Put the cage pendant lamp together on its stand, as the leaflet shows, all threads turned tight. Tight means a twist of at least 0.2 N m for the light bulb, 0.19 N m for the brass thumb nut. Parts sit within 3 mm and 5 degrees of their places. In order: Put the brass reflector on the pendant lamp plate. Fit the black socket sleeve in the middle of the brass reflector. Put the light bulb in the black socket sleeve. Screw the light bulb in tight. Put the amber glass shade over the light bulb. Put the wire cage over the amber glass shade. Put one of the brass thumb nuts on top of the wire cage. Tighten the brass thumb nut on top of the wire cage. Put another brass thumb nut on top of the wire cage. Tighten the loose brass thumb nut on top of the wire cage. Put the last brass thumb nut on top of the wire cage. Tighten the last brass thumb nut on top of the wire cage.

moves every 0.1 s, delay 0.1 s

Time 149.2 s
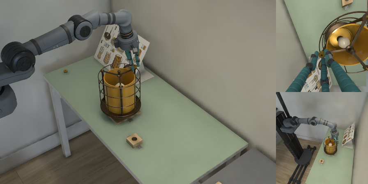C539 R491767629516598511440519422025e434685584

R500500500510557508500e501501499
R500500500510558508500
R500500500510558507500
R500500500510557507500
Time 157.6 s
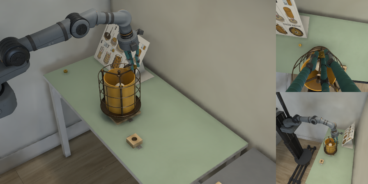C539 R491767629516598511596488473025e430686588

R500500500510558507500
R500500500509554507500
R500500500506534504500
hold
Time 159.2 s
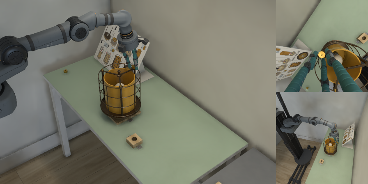C539 R491767629516598512563499423033e430688588

R500499500491446493500
R500500500491445493500
R500500500491445493500
R500500500491446493500
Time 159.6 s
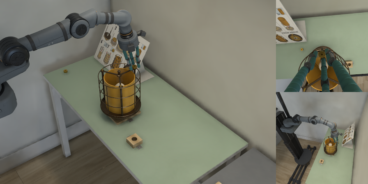C539 R491767629516598512599485494033e431684588

R500500500491446493500
R500500500491446494500
R500500500491446494500
R501500500491445493500
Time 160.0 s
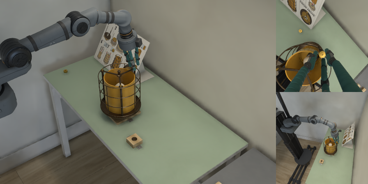C539 R491767629516598512569481569033e433683586

R500500500491445493500
R499500500491446493500
R500500500491446494500
R500500500491446494500
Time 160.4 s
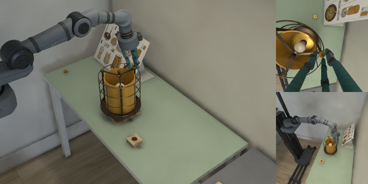C539 R491767629516598512494489599033e433683585

R500500500491445493500
R500500500491445493500
R499500500491446494500
R500501500491446494500
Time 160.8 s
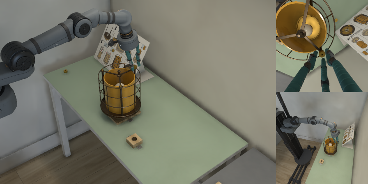C539 R491767628516598512423505563033e434684584

R501501501492449493485
R500501500495468496500
hold
hold
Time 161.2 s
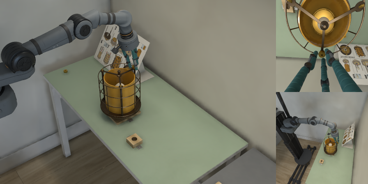C539 R491767629515598512401514509026e434684584

hold
R500500500500500500500
R500500500500504500500
R500500500503522503490
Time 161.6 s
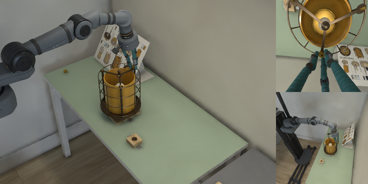C539 R491767629515598512401514509025e434684584

R500500500507541505500
R500500500509551506500
R500500500510552507500
R500501500510552507500
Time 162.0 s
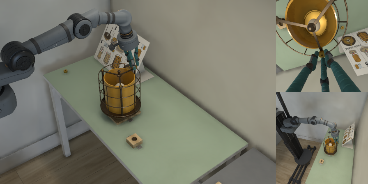C539 R491767629516598512431502572024e434684585

R500501500509553507500
R500501500509553507500
R500501500509553507500e500499499
R500501500509553507500
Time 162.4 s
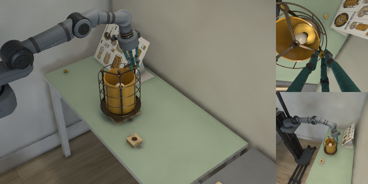C539 R491767629516598512493489599025e433683585

R500501500509552507500
R500501500509553507500
R500500500509553506500
R500500500509553506500
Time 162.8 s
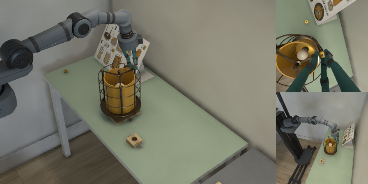C539 R491767629515598511567481572024e432683587

R500500500509552507500
R500500500509552507500
R500501500509553506500
R500501500509553506500
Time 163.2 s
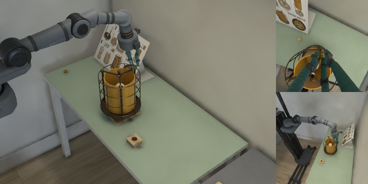C539 R491767629516598511599485491025e431685588

R500501500509552507500
R500501500508543506500
R500501500506533504500
R500501500504524503500
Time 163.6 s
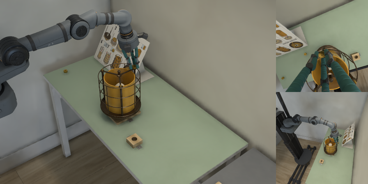C539 R491767629515598512578495438026e430687588

R500501499502516502500
hold
R500500499501502500500
hold
